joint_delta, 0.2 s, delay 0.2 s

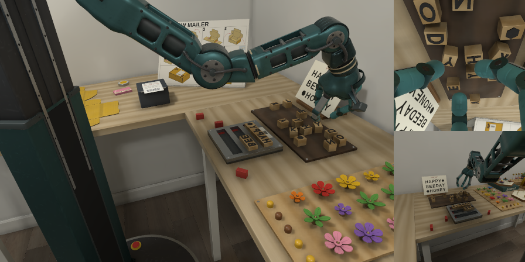R joints -10 44 64 7 -76 -152, 630 165 944, -15 38 -91, -96 15 22, 39, tips 0 -27 152, 24 14 153, -24 14 153. Torso joints 708. Base. Camera 434 -594 1317, -19 85 -49, 98 17 -9

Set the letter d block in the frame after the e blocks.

R500566365492577504499t500500499i500500500m501500499 B500500500
